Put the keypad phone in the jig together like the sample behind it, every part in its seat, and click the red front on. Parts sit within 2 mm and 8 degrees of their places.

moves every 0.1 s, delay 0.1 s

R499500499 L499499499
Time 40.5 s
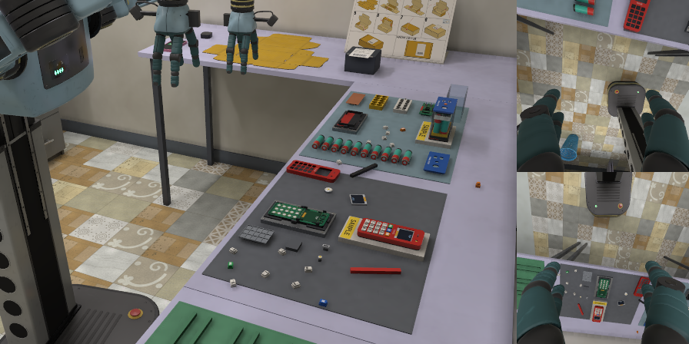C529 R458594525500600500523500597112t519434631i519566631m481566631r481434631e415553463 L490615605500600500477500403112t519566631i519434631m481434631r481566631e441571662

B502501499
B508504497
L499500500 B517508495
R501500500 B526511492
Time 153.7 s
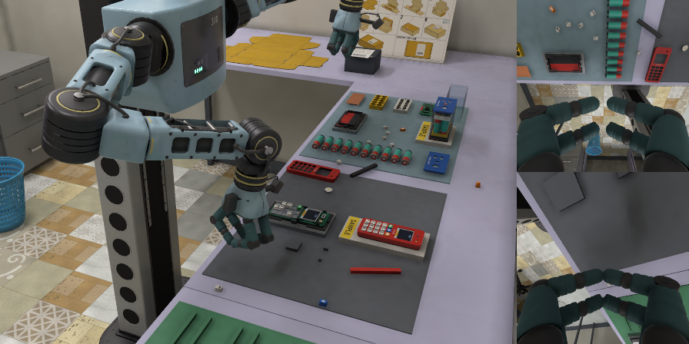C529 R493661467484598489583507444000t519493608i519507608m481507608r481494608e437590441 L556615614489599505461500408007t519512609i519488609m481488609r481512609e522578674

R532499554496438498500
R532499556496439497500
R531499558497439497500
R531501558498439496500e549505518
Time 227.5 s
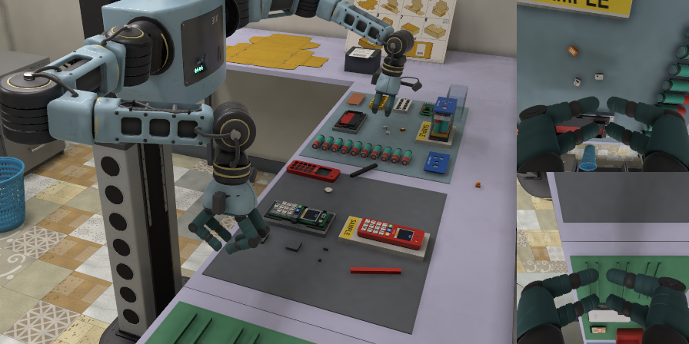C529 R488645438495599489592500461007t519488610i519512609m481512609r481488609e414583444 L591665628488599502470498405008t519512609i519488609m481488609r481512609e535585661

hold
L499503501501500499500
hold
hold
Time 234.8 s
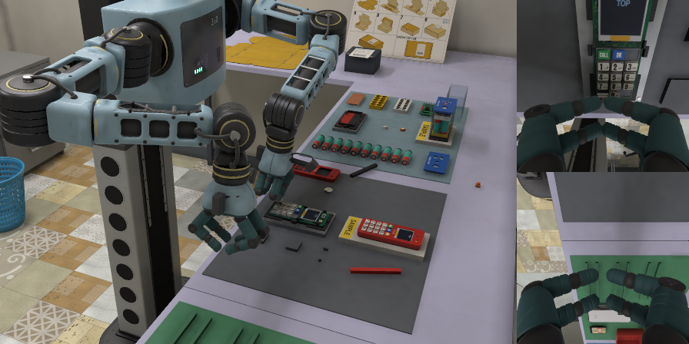C529 R488646437495599489592500461007t519488610i519512609m481512609r481488609e414583444 L508669520489599504461500408002t519509610i519490610m481493609r481506609e542591585

L500502501500501500500
L500505501
L500506501
L499506501
L499505501
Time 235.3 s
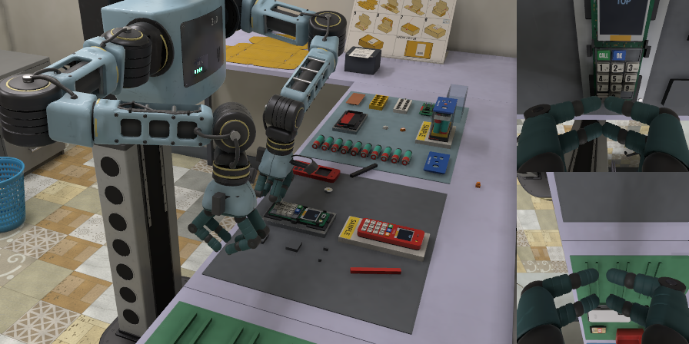C529 R488646437495599489592500461007t519488610i519512609m481512609r481488609e414583444 L508671520489599505461500408002t519509610i519490610m481493609r481506609e542592585

L499504501
L500502501
hold
hold
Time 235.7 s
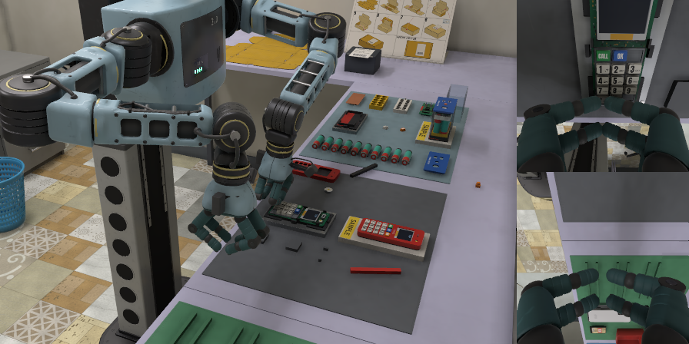C529 R488646437495599489592500461007t519488610i519512609m481512609r481488609e414583444 L508672520489599505461500408002t519509610i519490610m481493609r481506609e542592585

hold
Lt500499499i500502498
L500499501t500500501i500500499m500500501r500499500
Lt500502500i500498500m500498500r500502500
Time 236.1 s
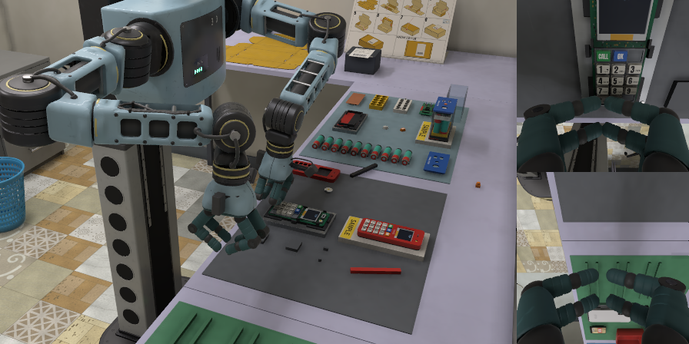C529 R488646437495599489592500461007t519488610i519512609m481512609r481488609e414583444 L508672520489599504461500408003t519509610i519490610m481493609r481506609e542592585

L500496501t500504500i500496500m500496500r500504500
L499489502i500497501
L500478503i500498500r500504500
L505466510500501500500i500500499
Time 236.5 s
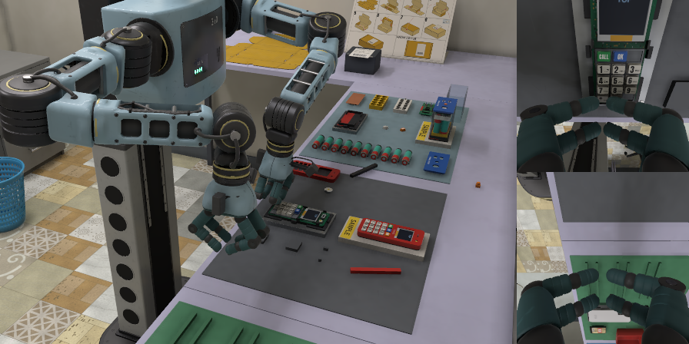C529 R488646437495599489592500461007t519488610i519512609m481512609r481488609e414583444 L508669520489599504461500408009t519513610i519487610m481489609r481510609e542591585

L512459519500502500500m500499500
L524465536500503500500t500499499
L534478551500504500500
L542490562501504500500
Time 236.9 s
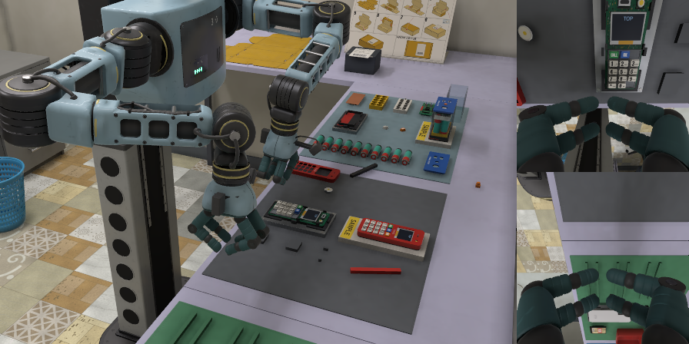C529 R487646437495599489592500461007t519488610i519512609m481512609r481488609e414583444 L515657529490599504458499409008t519512609i519488609m481488609r481512609e548584597

L545497566501504500500
L545499566501505500500e506491569
L545500566501505500500
L545500566501505500500
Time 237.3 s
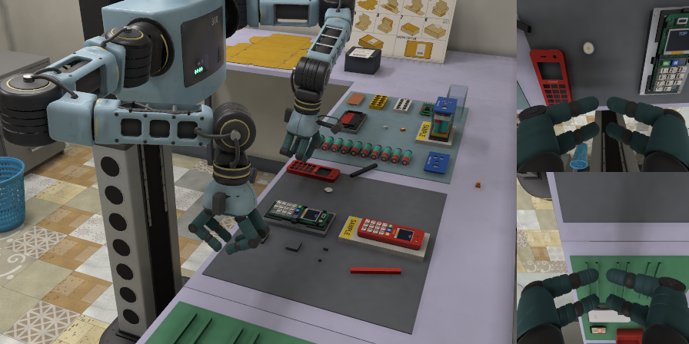C529 R488646438495599489592500461007t519488610i519512609m481512609r481488609e414583444 L528657548490599504454499411008t519512609i519488609m481488609r481512609e551581621

L545500567501505500500
L545501567501505500500
L545501567501505500500
L545501567501505500500
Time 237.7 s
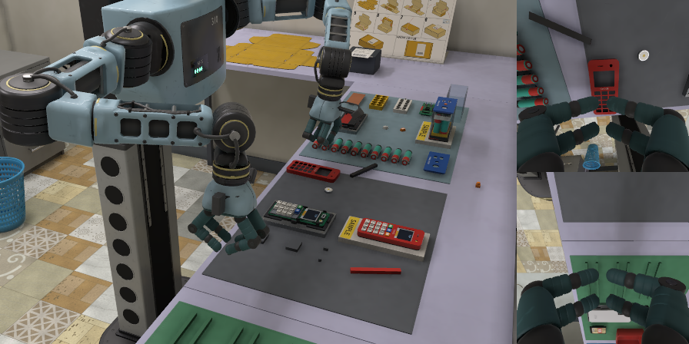C529 R488646438495599489592500461007t519488610i519512609m481512609r481488609e414583444 L545657573490599505449499414008t519512609i519488609m481488609r481512609e546581644

L545501567501505500500e474499549
L546500567501504499500e474499542
L546500567501504499500
L546500567502505499500
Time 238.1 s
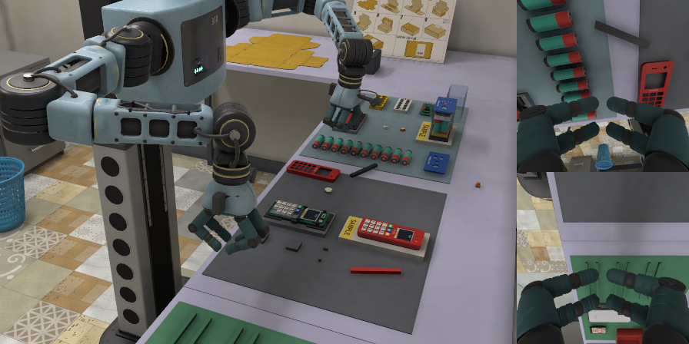C529 R488645438495599489592500461007t519488610i519512609m481512609r481488609e414583444 L559657592490599505445499417008t519512609i519488609m481488609r481512609e537581659

L545501567502505500500
L545501567501505500500
L545501567501505500500
L545500567501505499500
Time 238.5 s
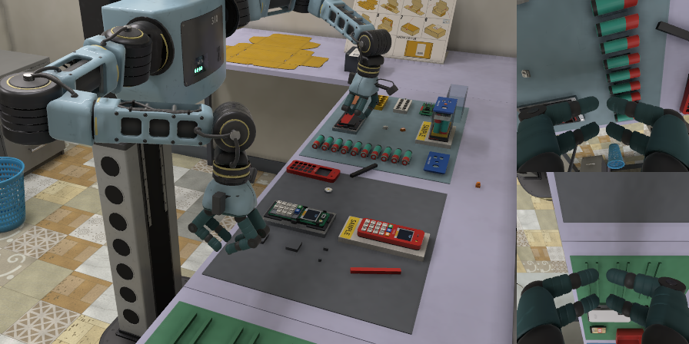C529 R488646438495599489592500461007t519488610i519512609m481512609r481488609e414583444 L574657614490599506440499420008t519512609i519488609m481488609r481512609e530582666

L544502566501505499500
L540512560501505499500
L534523550501504499500e509503492
L522531533502504499500
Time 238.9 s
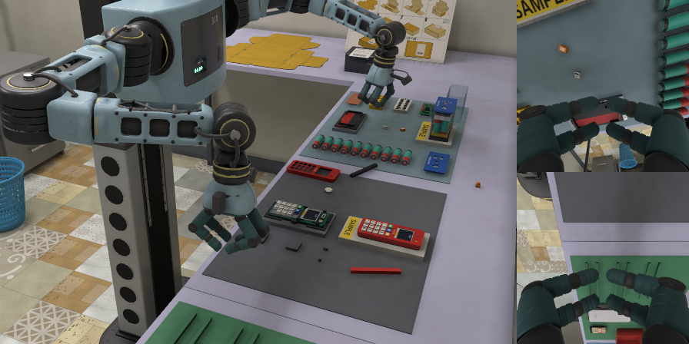C529 R488645438495599489592500461007t519488610i519512609m481512609r481488609e414583444 L589659634490599506436499423008t519512609i519488609m481488609r481512609e530583667

L512531518
L503522507501502499500
hold
L499503501500501499500
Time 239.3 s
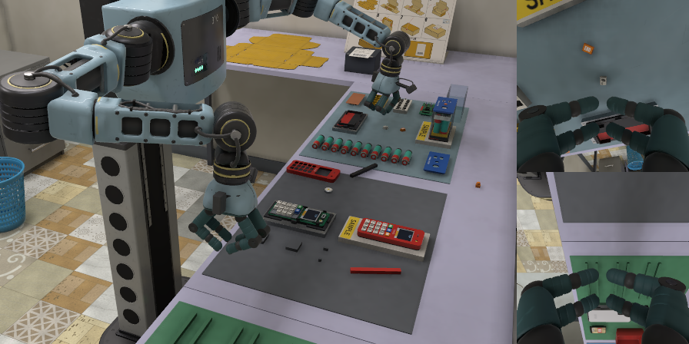C529 R488646438495599489592500461007t519488610i519512609m481512609r481488609e414583444 L593668641491599508434500425008t519512609i519488609m481488609r481512609e533585664

hold
hold
hold
hold
L499499500
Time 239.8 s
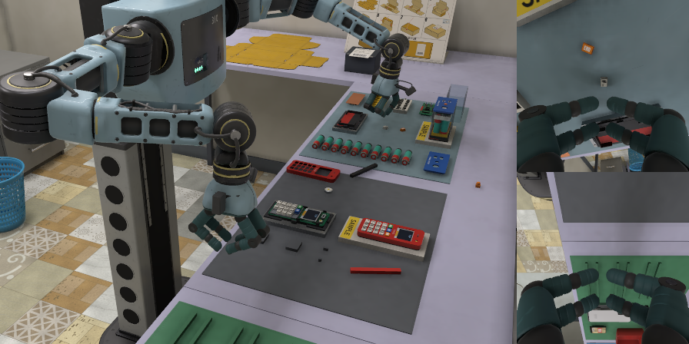C529 R488645438495599489592500461007t519488610i519512609m481512609r481488609e414583444 L593668641491599508433500426008t519512609i519488609m481488609r481512609e533585664

L499499499
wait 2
L501511498500501500500
L503522496
L503526496
